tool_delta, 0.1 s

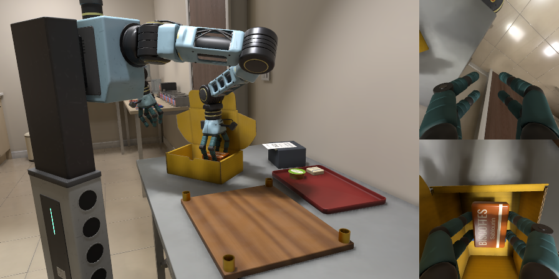R 11 325 1093, 3 100 3, -56 4 -83, 52, tips 19 -32 131, 19 36 131, -19 35 131, -19 -33 131. L -264 256 1405, 21 97 10, -79 11 60, 32, tips 19 24 131, 19 -24 131, -19 -24 131, -19 24 131. Base. Camera 401, -1 24 97, 100 4 0

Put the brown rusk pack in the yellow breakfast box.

R498500552495499498485t500508499i500487498m500487498r500512498 L500500500500500500501t500500500i500500500m500500500r500500500 B500500500
